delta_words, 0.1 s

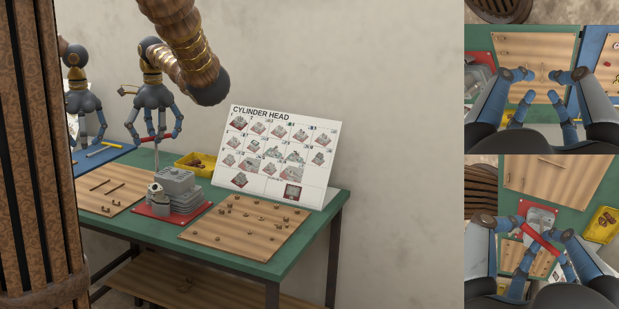R -246 585 1653, 0 100 0, 85 1 53, 103, tips 0 -61 178, 15 -1 178, 0 61 178, -13 0 178. L -494 618 1709, 0 100 0, -96 0 -28, 46, tips 0 33 179, 33 0 179, 0 -33 179, -33 0 179. Base. Camera 807, 0 36 93, 100 0 0

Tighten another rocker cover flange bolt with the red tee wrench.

R up 7 ccw 2 close 15t499529492i465501474m500458485r535499472 L right 0 open 1t500500500i501500500m500500500r500500500 B500500500
